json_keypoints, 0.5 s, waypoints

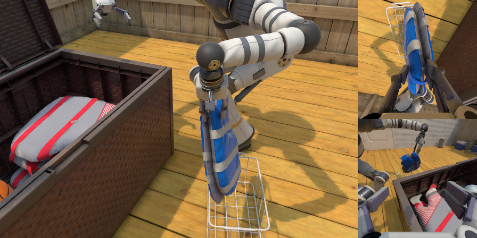R 510 -151 653, -20 88 -43, 96 26 9, 120. L 338 448 516, -23 -28 -93, 86 -50 -7, 41. Camera 700 1131 1010, -28 -78 -56, -94 35 -1
{"right": {"points": [533.3, -256.6, 704.5, 442.3, -169.3, 646.3, 576.8, -132.7, 659.4]}, "left": {"points": [366.1, 481.1, 628.0, 364.5, 432.8, 514.1, 312.2, 463.0, 518.1]}}

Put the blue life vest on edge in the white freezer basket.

{"right": {"points": [533.3, -256.4, 704.8, 442.3, -169.1, 646.4, 576.8, -132.5, 659.5]}, "left": {"points": [305.3, 492.0, 624.4, 307.6, 433.3, 516.9, 261.1, 450.2, 518.0]}}
